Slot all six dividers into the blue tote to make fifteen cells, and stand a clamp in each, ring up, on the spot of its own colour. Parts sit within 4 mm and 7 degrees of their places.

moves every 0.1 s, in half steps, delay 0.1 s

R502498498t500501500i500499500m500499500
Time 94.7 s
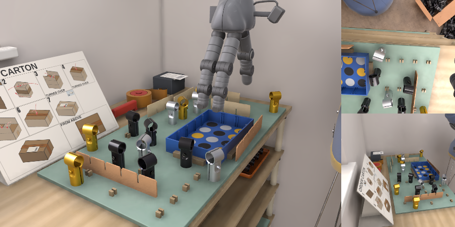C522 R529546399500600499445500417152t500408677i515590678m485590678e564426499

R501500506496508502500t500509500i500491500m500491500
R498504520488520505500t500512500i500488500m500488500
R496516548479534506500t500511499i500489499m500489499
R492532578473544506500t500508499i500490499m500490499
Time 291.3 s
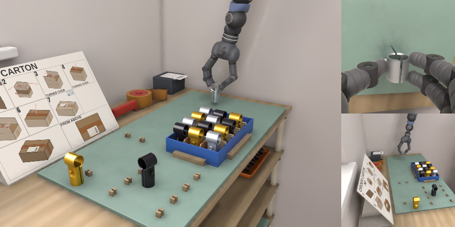C522 R545587554478597511415476547027t500474676i515524678m485524678e584395517

R503430436500458500500
R503456420500444500500
R500480408498432500500
R500494404498428500500e470498479
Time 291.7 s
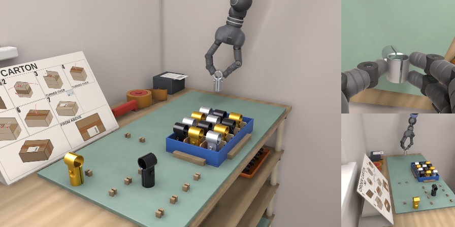C522 R545575541476597505404475516027t500475676i515524678m485524678e586384510

R500502400498426500500e464504479
R502502398498426500500e465506481
R503502396498428500500
R504502398500428500500
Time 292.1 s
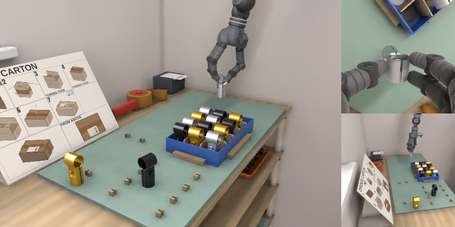C522 R545575520477597491410476465027t500475676i515524678m485524678e579383505

R502504400500430498500
R501506410498434498500
R502510430498450500500
R502512454498466500500
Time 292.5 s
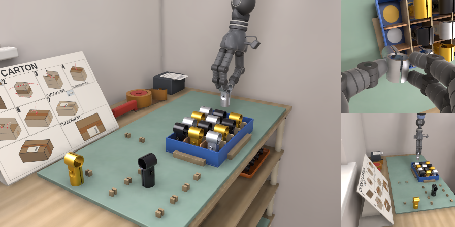C522 R546577500485597482437476426027t500475676i515524678m485524678e572384500

R502510476498482500500
R501506490
hold
R504498500500500500500
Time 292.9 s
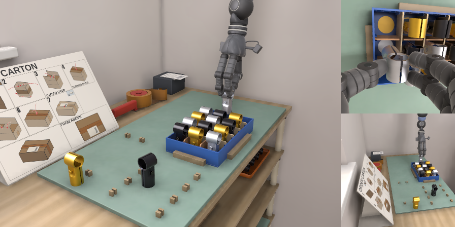C522 R545579495487597480445476420027t500475676i515524678m485524678e570386500

hold
R502496498
R500498498
R502514500500498504500
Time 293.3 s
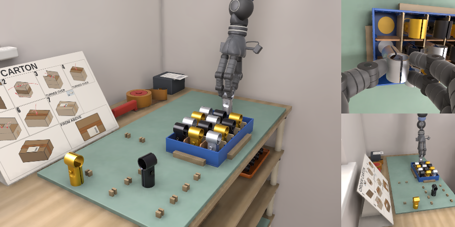C522 R546579495487597480446476420027t500475676i515524678m485524678e570386500

R504534500
R506548500500498504500
R504552500
R504542498
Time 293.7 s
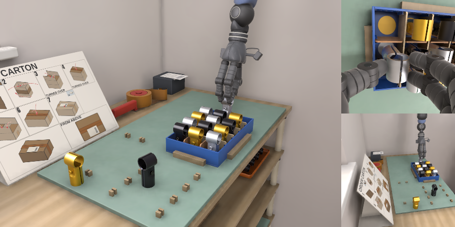C522 R546587495485597479447474419027t500475676i515524678m485524678e566395504

R502526498
R502512498
R502506498t500510497i500492498m500491498
Rt500503499i500497499m500497499
